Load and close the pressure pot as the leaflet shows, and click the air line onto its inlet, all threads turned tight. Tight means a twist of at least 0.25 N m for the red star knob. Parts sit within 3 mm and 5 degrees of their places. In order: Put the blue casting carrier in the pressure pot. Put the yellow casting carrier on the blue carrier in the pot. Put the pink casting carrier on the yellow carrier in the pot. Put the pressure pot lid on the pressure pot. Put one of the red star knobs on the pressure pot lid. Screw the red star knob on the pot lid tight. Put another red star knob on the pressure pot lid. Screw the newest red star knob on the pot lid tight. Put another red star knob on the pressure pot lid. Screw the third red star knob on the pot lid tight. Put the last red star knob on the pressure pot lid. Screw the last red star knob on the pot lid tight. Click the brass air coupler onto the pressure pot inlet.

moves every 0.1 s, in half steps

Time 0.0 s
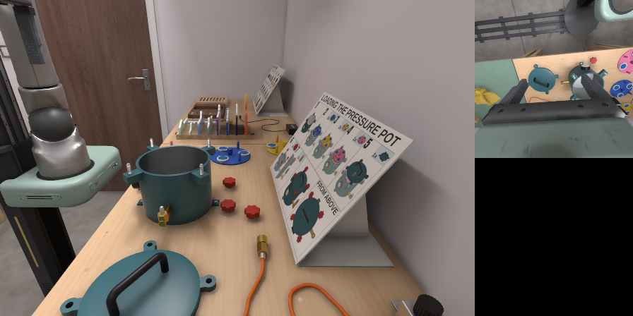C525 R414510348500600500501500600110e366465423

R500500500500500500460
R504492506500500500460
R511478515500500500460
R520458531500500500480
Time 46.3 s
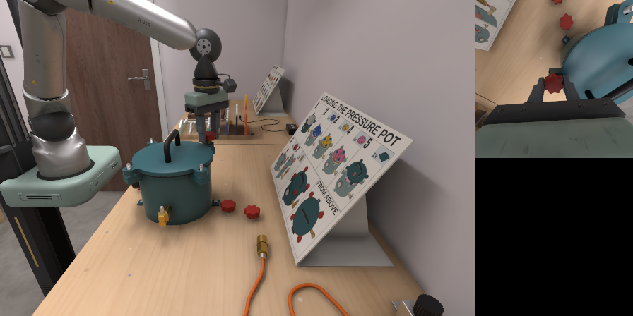C525 R481562410500600501430500428036e395475410

R498500498500580500500
R498500498500604500500
R498500498498614500500
R498500498498616502500
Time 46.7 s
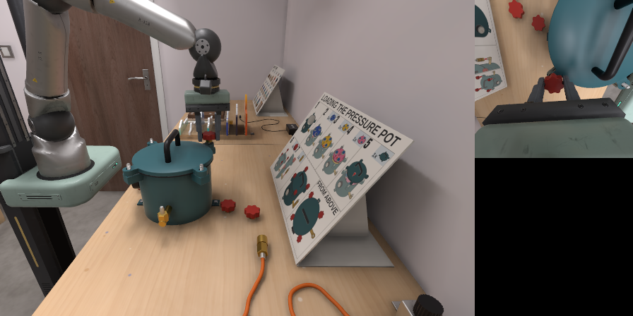C525 R481562410500600500400500494036e395474415

R498500498500616502500
R498500498500614502500
R498500498500614502500
R498500498500614502500
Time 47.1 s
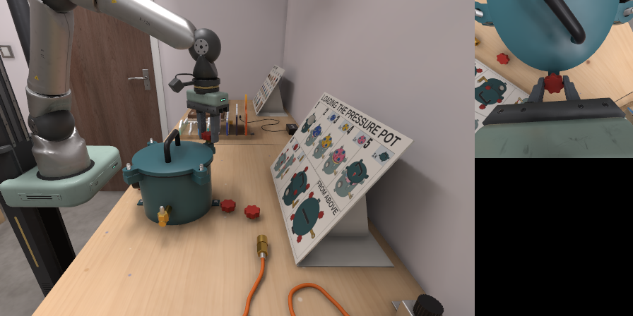C525 R481562410501600500432500573036e396473420

R498500498500616502500
R498498498500616502500
R498498498500614502500
R498498498500614502500
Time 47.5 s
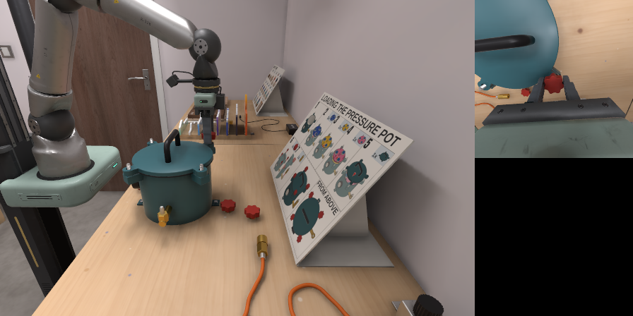C525 R481562410500600500514500599036e397473424

R498498498500616502500
R498498498500614502500e502500508
R498498498500614500500
R498498498500614500500
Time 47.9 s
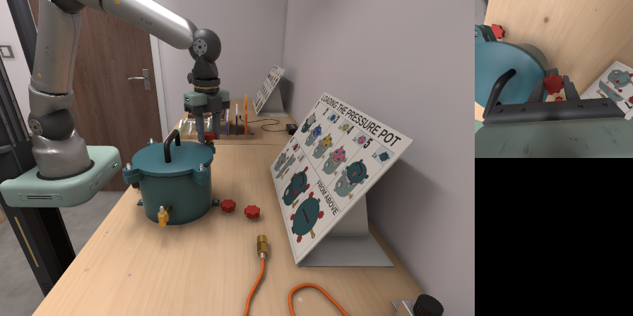C525 R481562410500600501586499551036e397473427

R498498498500614502500
R498498498498616502500
R498498498498616502500
R498498498500614502500
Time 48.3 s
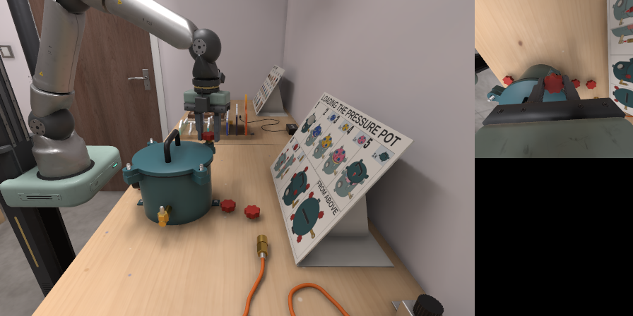C525 R481562410500600500594500465036e398473430

R498498498500614502500
R498498498500610502500
R498498498500590502500
R498498498500560502510
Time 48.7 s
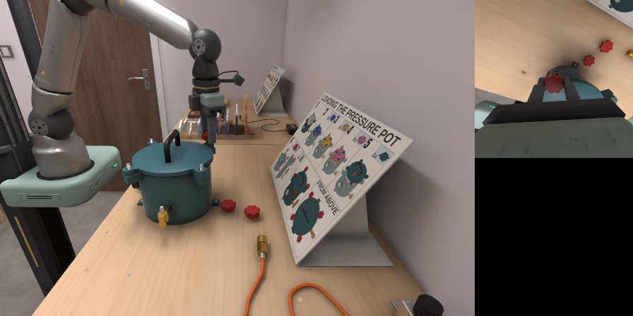C525 R481562410500600500540500408036e399473434

R498498498500510500500
R500500500500460500500
R500500500500420500500
R500500500500396500500
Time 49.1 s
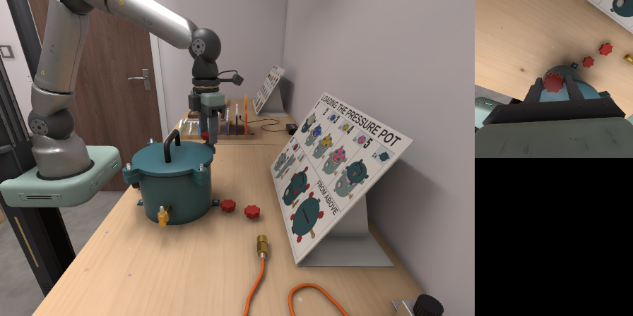C525 R481562410500600500560500420046e399473433

R500500500500388500500
R500500500500386500500
R500500500502386500500
R500500500502386500500
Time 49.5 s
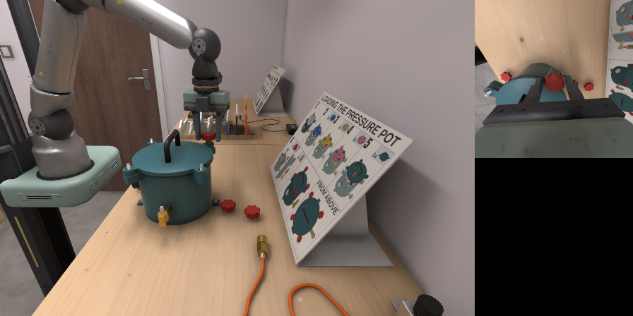C525 R480562410500600500600500495046e398473430

R502500500500384500500e497500478
R500500502500384500500
R500500500500386500500
R500500500500386500500
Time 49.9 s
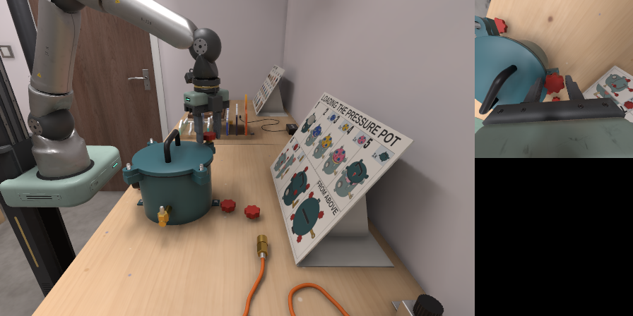C525 R481562410500600500566500575046e397473425

R500500500502386500500
R500500500502386500500
R500500500500386500500
R500500500500386500500
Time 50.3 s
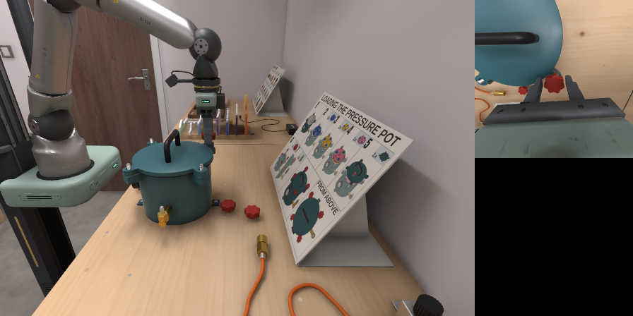C525 R481562410500600500484500599046e397473422

R500500500500386500500
R500500500500386498500
R500500500502386498500
R500500500500386500500
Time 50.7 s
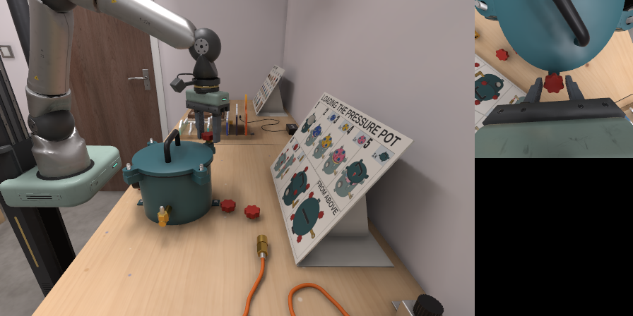C525 R481562410500600500419500559046e396473418

R500500500500386500500e497504474
R500500500500386500500
R500500498500386500500
R500500502502390500500
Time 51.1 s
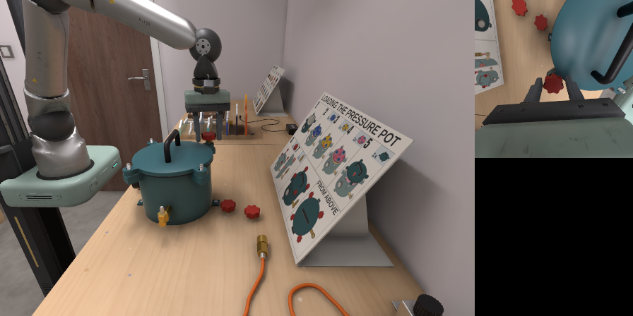C525 R481562410500600500407500464046e395474413

R500500500502412500500
R500500498500436498500
R500500500500466498500
R500500500500490500500
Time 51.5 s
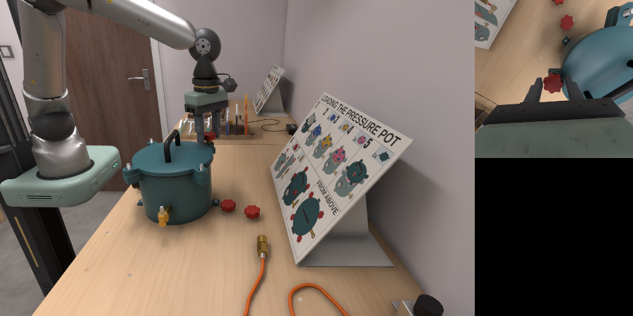C525 R481562410500600500436500423046e395475410

hold
hold
R498500502500526500485
R500500502500554500500
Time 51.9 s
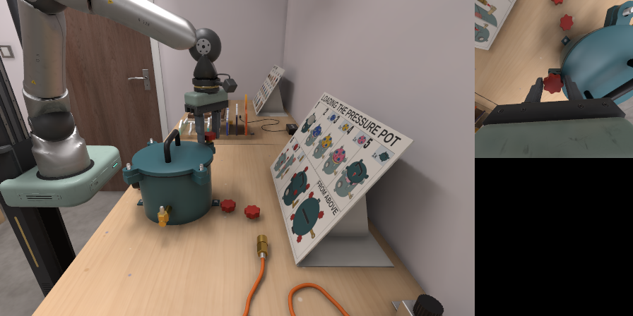C525 R481562410500600500434500425043e395475411

R498500498500582500500
R498500498500604500500
R498500498500614502500
R498500498500616502500
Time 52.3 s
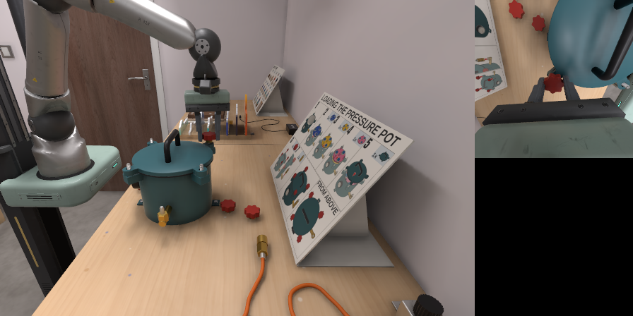C525 R481562410500600501400500494036e395474415

R498500498498616502500
R498500498498614502500
R498500498500614502500
R498500498500614502500
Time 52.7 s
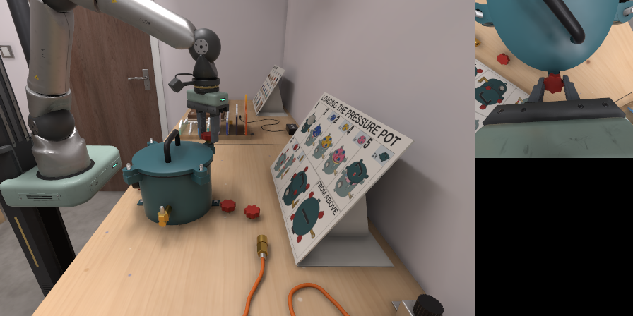C525 R481562410501600500425500566036e396473420

R498500498500614502500
R500500498500616502500
R500500498500616502500
R500500498500614502500
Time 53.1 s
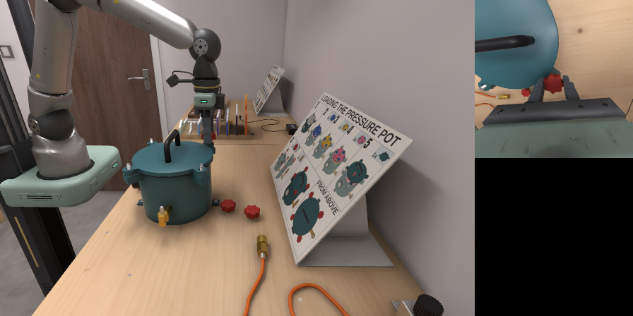C525 R481562410500600500515500599036e397473424

R500500498500614500500e500500508
R500498498500614500500
R500498498500614500500
R500498498500616500500
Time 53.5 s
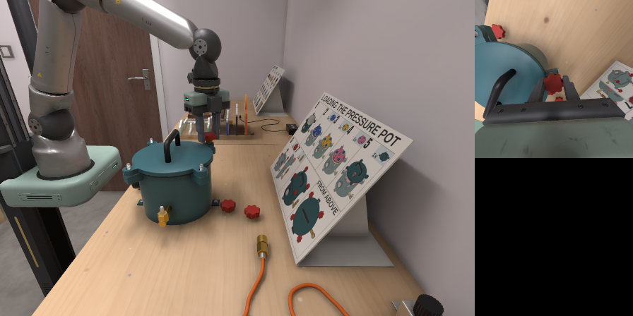C525 R481562410500600501586500551036e397473427

R500498498500616500500
R498498498498614502500
R498498498498614502500
R498498498500614500500
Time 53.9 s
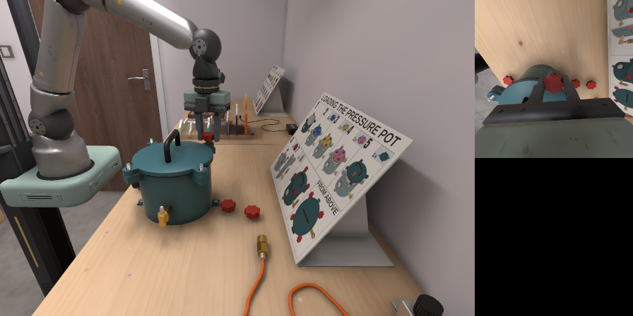C525 R481562410500600501594500466035e398473430

R498498498500614502500
R498498498500612502500
R498498498498590502500
R498498498498560502510
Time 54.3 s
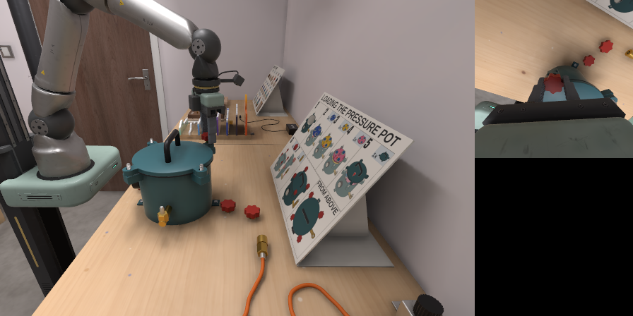C525 R481562410500600500540500409035e399473434

R498498498500510502500
R500500500500460500500
R500502500500420500500
R498500502500396500500
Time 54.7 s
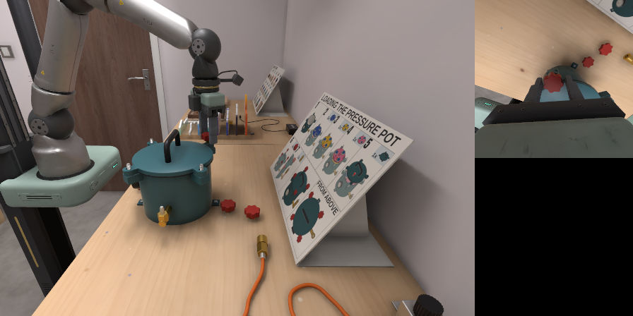C525 R481562410500600500560500420045e399473433

R500500500500388500500
R500500500500386500500
R500500500502386500500
R500500500502386500500
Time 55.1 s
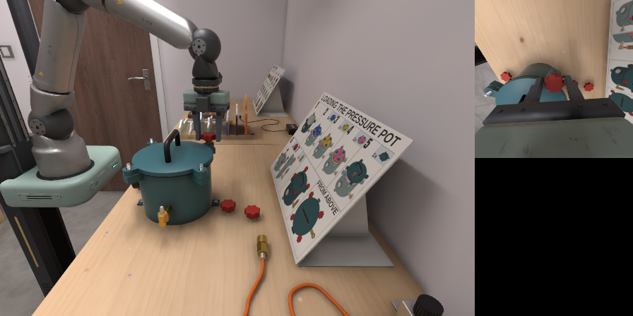C525 R480562410500600500600500495045e398473430

R502500500500386500500e497500478
R500500500500384500500
R500500500500386500500
R500500502500386500500
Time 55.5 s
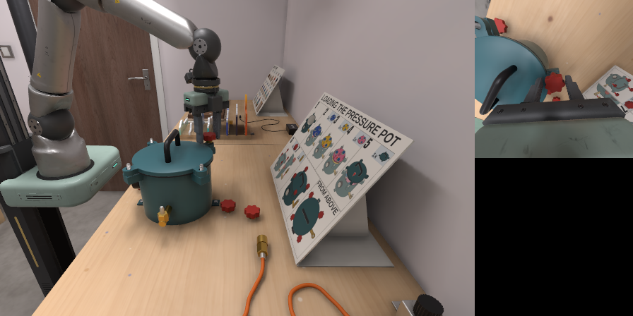C525 R481562410500600500567500574045e397473425

R500500500500386500500
R500500498502386500500
R500500500502386500500
R500500500500386500500
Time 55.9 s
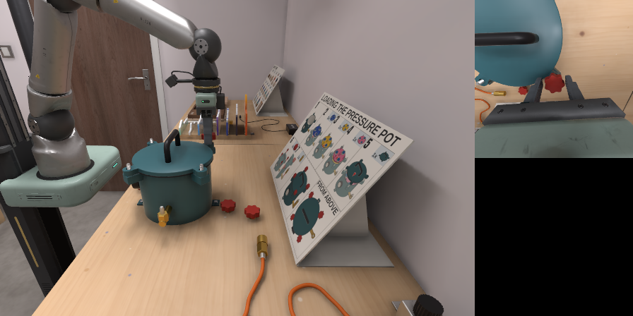C525 R481562410500600501495499600045e397473422

R500500500500386500500
R500500500500386500500
R500500500500386498500
R500500500500384498500
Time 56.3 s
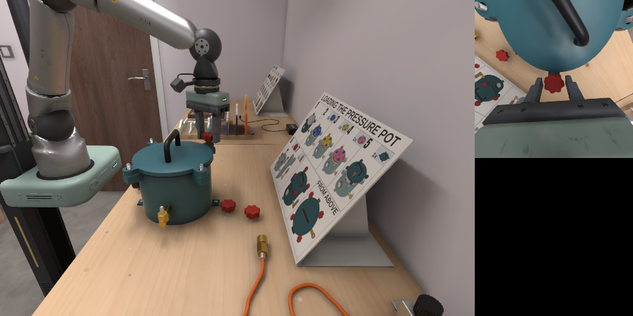C525 R481562410500600500414500550045e396473418

R500500500500384500500
R500500500500386500500e497506472
R500500500502386500500
R500500500502390500500
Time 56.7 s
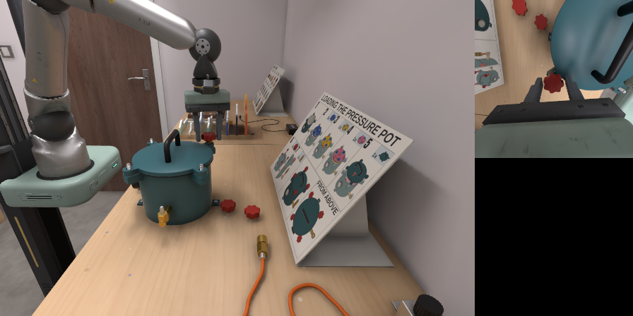C525 R481562410500600501407500464045e395475413

R500500500500410500500
R500500500500436500500
R500500500500466500500
hold
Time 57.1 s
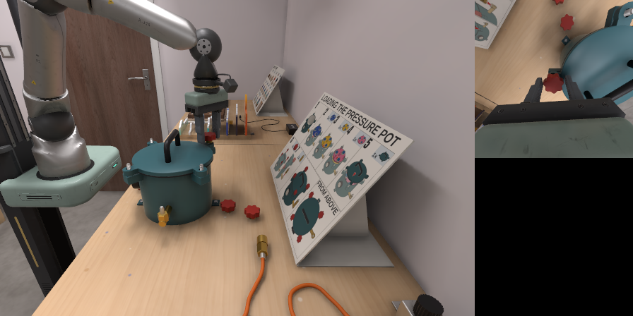C525 R481562410500600500435500424045e395475410

hold
hold
R500500500500526500486
R500500500500554500500
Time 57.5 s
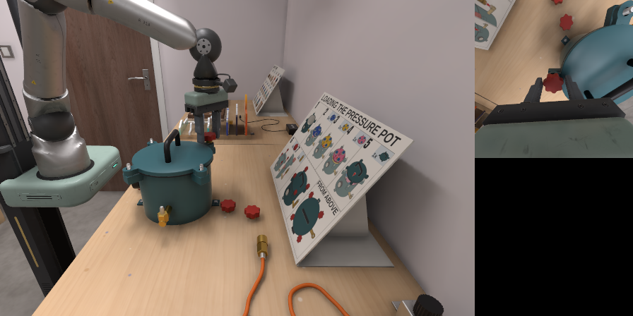C525 R481562410500600500430500428036e395475410

R498500498500582500500
R498500498500604500500
R498500498500614500495
R500500498498616500500
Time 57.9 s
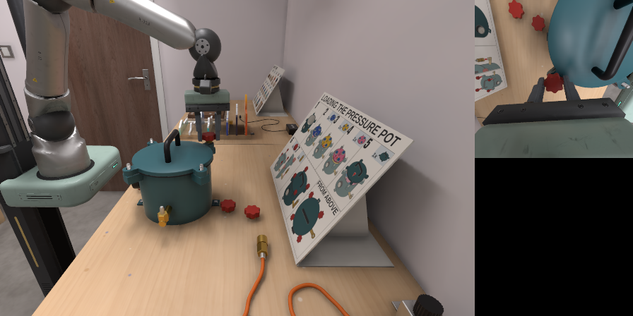C525 R481562410500600501400500494036e395474415

R498500498498614502500
R498500498500614502500
R498500498500616502500
R498500498500616502500
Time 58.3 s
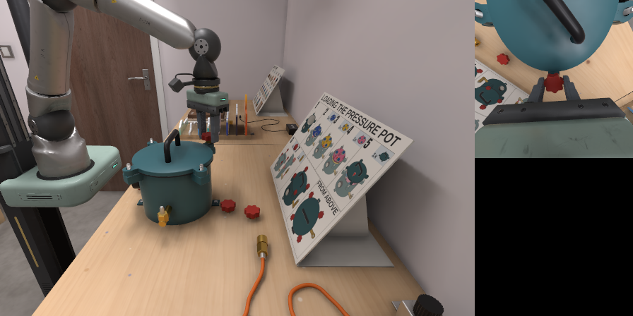C525 R481562410501600500433500574036e396473420

R498500498500614502500
R498500498500614502500
R498500498500614502500
R498500498500614502500
